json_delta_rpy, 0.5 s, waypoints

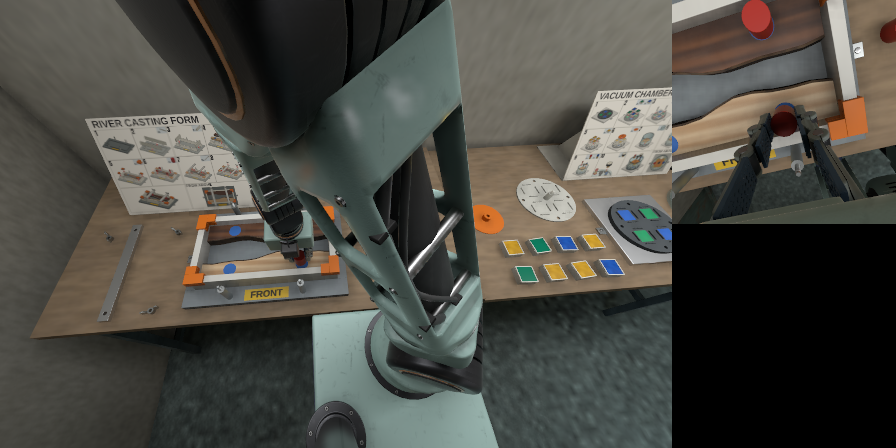R 282 202 942, 11 -1 -99, 0 -100 1, 30. Base. Head -5 58. Camera -11 130 1552, 53 -5 -85, -9 -100 0

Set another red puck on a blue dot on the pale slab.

{"arm": {"position": {"x": -0.5, "y": -0.2, "z": -11.5}, "rotation": {"roll": 0.4, "pitch": 0.2, "yaw": 0.0}, "grip": 0.00}, "base": {"forward": 0.0, "left": 0.2, "turn_left": 0.0}}
